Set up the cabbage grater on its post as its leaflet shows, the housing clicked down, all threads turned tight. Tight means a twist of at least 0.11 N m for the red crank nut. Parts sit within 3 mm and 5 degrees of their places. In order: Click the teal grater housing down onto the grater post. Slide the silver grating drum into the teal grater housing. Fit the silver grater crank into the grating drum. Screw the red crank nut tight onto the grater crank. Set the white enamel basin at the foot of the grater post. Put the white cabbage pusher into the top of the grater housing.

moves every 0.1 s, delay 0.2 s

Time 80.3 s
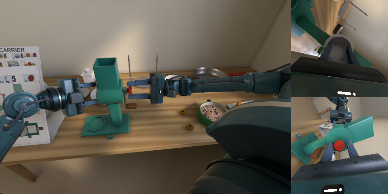C540 R478571345401500490499400508042e595545315 L454571343565533568495412547045e397585241 E464539

R500500500555500506500
R501500500554500506500
R500500500554500506500
R500500500554500506500
R500500500555500506500
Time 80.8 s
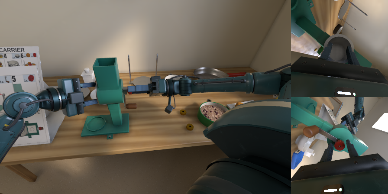C540 R479572345401500490508438422042e595545315 L454571343565533568495412547045e397585241 E464539

R500500500554500506500
R500500499554500506500
R500500500555500506500
R501500500554500506500
R501500500554500507500
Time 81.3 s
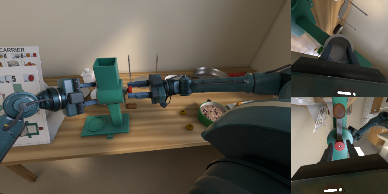C540 R478571345401500490510524403042e595546315 L454571343565533568495412547045e397585241 E464539

R500500500554500507500
R500500500555501506500
R500500500555501506500
R500500500554500506500
R500500500554500506500
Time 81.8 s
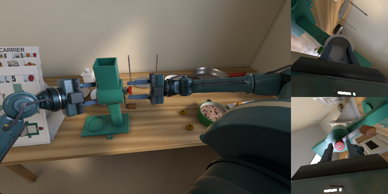C540 R479572345400500490503597477042e595546315 L454571343565533568495412547045e397585241 E464539

R500500500554500506500
R500500500554500506500
R500500500554500506500
R500500500555500506500
R501500499555500506500
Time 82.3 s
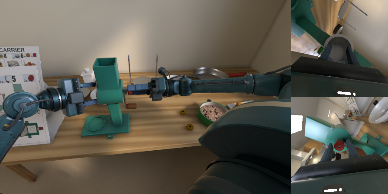C540 R478572345400500490494572569042e595546315 L454571343565533568495412547045e397585241 E464539

R501500500543500505500
R500500500521500503500
hold
hold
R501500500500500500482
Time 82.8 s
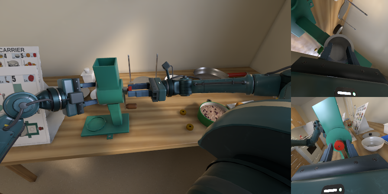C540 R478572345400500490490511599042e595547315 L454571343565533568495412547045e397585241 E464539

hold
R500500500
hold
hold
hold
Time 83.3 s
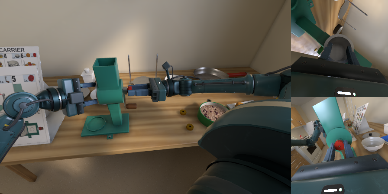C540 R479572345400500490490511599027e595547315 L454571343565533568495412547045e397585241 E464539

R500500500488500499500
R500500500467500496500
R500500500452500494500
R500500500446500494500
R500500500445500494500
R500500501445500494500
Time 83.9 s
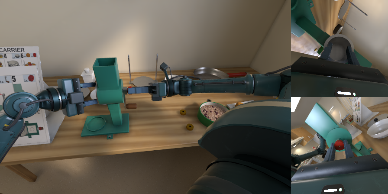C540 R479572345401500490492558581027e595547315 L454571343565533568495412547045e397585241 E464539

R500500501446500494500
R500500501446500494500
R500500501446500493500
R500500501446500493500
R500500501445501493500
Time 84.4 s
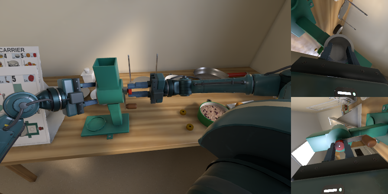C540 R479572345401500490500600495027e595547315 L454571344565533568495412547045e397585241 E464539

R500500500445501493500e500496501
R500500500446500494500
R500500500446500494500
R500501500445500494500
R500500500446500494500
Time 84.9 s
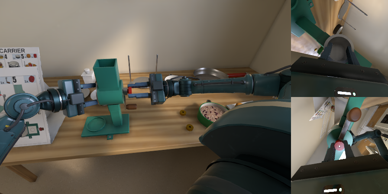C540 R478572345401500490509549413027e595546315 L454572343565533568495412547045e398585241 E464539

R500500500446500494500
R500500500445500494500
R500500500446500494500
R500500501446500494500
R500500501446500494500
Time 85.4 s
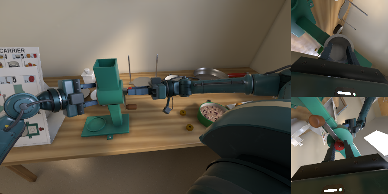C540 R478572345401500490509462408027e595546315 L454572343565533568495412547045e398585241 E464539

R501500501445500494500
R501500500446501494500
R501500500445501493500
R500500500457500495500
R500500501479500498500
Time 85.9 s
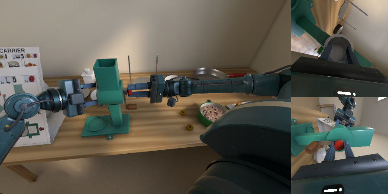C540 R478572345401500490501400491027e595546315 L454572343565533568495412547045e398585241 E464539

hold
hold
R501500500500500500515
hold
hold
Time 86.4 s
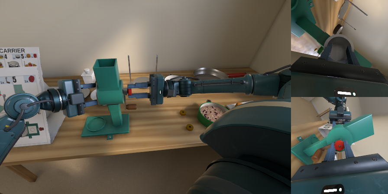C540 R478572345401500490498402520027e595546315 L454572344565533568495412547045e398585241 E464539

R500500500
R500500500504500500500
R500500500522500502500
R500500500542500505500
R500500499552500506500
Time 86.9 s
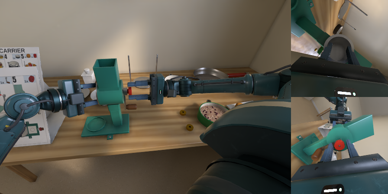C540 R479572345401500490498401515042e595546315 L454572343565533568495412547045e398585241 E464539

R500500499554500506500
R500500500555500506500
R500500500554500506500
R500500500554500507500
R500500500554500507500
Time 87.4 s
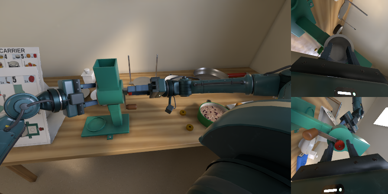C540 R478572345401500490507431428042e595547315 L454572343565533568495412547045e398585241 E464539

R500500500554501506500
R500500500555501506500
R501500500554500506500
R501499500554500506500
R500500500554500506500
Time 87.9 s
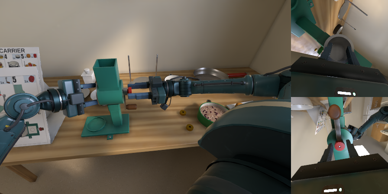C540 R478573345400500490510523403042e595547315 L454572343565533568495412547045e398585241 E464539

R500500500554500506500
R500500500555500506500
R500500499555500506500
R500500499555500506500
R500500500554500506500
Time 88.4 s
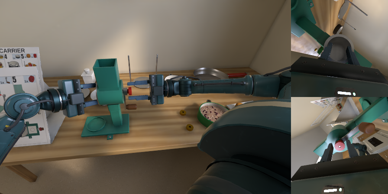C540 R478572345401501490504594467042e595547315 L454572343565533568495412547045e398585241 E464539

R500500500554500506500
R500500500554500507500
R500499500554500507500
R501500500554500506500
R501500500555500506500
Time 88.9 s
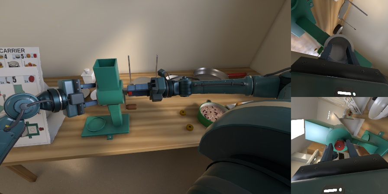C540 R478572345400500490495584553042e595548315 L454572343565533568495412547045e398585241 E464539

R500500500551500506500
R500500500532500504500
R500500500512500501500
R500500500502500500500
R500500500500500500482
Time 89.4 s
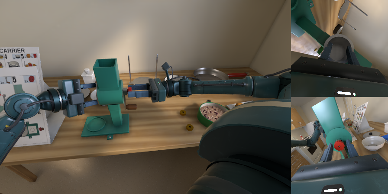C540 R479572345400500490490512599042e595548314 L454572343565533568495412547045e398585241 E464539

hold
hold
hold
R501500500496500500500
R501500500478500498500
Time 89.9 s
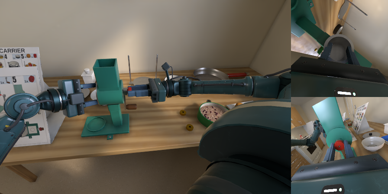C540 R478572345400500490490512599028e595548315 L454572343565533568495412547045e398585241 E464539

R501500500458500495500
R500500500448500494500
R501500500446500494500
R501500501446500494500
R501500501446500493500
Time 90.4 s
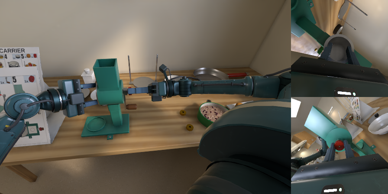C540 R478572345401500490492559581028e595548315 L454572343565533568495412547045e398585241 E464539

R501500501445500493500
R501500500446501493500
R501500500446501494500
R501500500446500494500
R501500500445500494500
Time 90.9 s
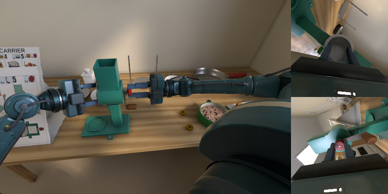C540 R478572345400500490502599485027e595548315 L454572343565533568495412547045e398585241 E464539

R501500500446500494500
R501500500446500494500
R501500501446500494500
R501500501446500494500
R501500501445500493500
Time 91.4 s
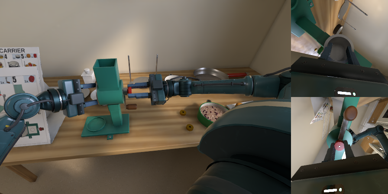C540 R478572345401500490509541409027e595548315 L454572343565533568495412547045e398585241 E464539

R501500500445500493500
R501500500446500494500
R501500500446500494500
R501500501446500494500e500496502
R501500501446500494500
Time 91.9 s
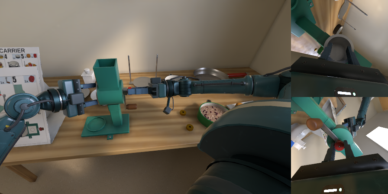C540 R478572345401500490509453412027e595547315 L454572343565533568495412547045e398585241 E464539

R501500501446500494500
R501501501445500494500
R501501501449500494500
R501500501468500496500
R501500501488501498500
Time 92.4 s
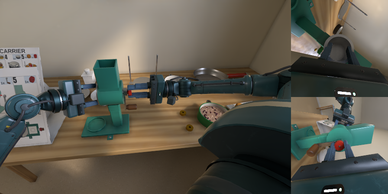C540 R478573345401500490500400501027e595547315 L454572344565533568495412547045e398586241 E464539

hold
hold
R501501501500500500515
hold
hold
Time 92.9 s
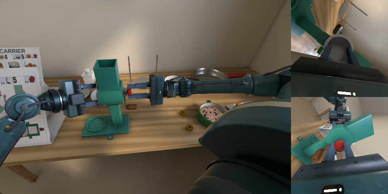C540 R478573345400500490498402520027e595547315 L454572344565533569495412547045e398586241 E464539

R501500499501500500500
R500499499504500500500
R500499500522500503500
R500500500542500505500
R500501500553500506500
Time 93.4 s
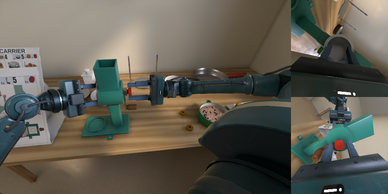C540 R479573345400500490498401515042e595547315 L454572343565533568495412547045e398586241 E464539

R500500499554500506500
R500500499555500506500
R500499500554500506500
R500500500554500506500
R500500500554500506500
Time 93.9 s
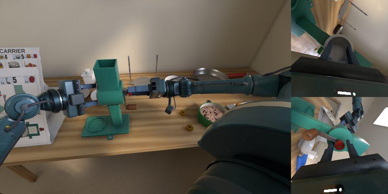C540 R479573345401500490507431428042e595547315 L454572343565533568495412547045e398586241 E464539

R500500500555501506500
R500500500555500507500
R501500500555500506500
R501500500554500506500
R500500500554500506500
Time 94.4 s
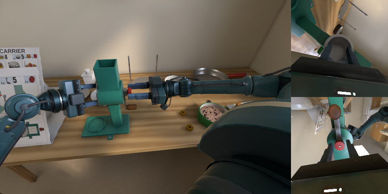C540 R478573345401500490510523403042e595548315 L454572343565533568495412547045e398586241 E464539

R500500500554500506500
R500499500554500506500
R500500499554500506500
R500500500555500507500
R500500500554500507500
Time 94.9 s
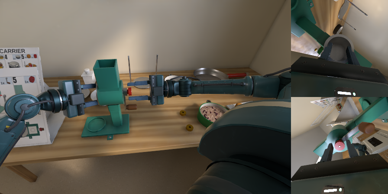C540 R479573345401501490504594467042e595548315 L454572343565533568495412547045e398586241 E464539

R500500500554500506500e500498501
R500500500555500506500
R501499500555500506500
R501500500554500506500
R500500500554500507500
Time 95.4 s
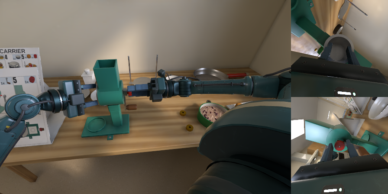C540 R478573345401501490494579561042e595548315 L454572343565533568495412547045e398586241 E464539

R500500500551500506500
R500500500532500504500
R500500499512500501500
hold
R500500500500500500497
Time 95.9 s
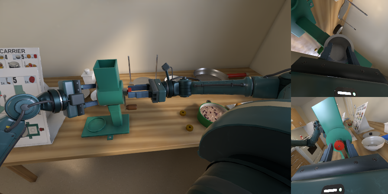C540 R479573345400500490490512599042e595549314 L454572343565533568495412547045e398586241 E464539

hold
R500500500500500500497
hold
R501500500500500500497
hold
